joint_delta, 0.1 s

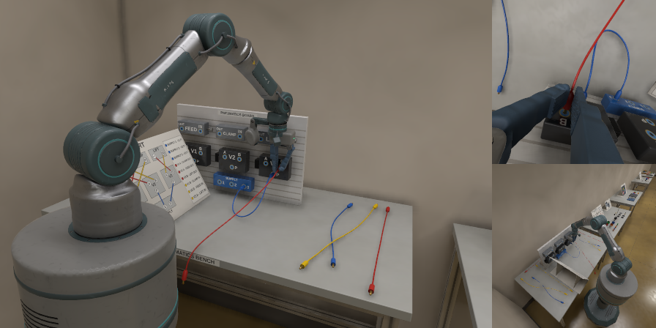R joints 15 46 83 3 46 -20, 676 -160 166, 11 1 -99, -6 100 0, 9. Torso joints 235. Base. Camera -507 -625 593, 85 43 -31, 46 -89 3

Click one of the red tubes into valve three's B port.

R500501499500499500498 B500500500
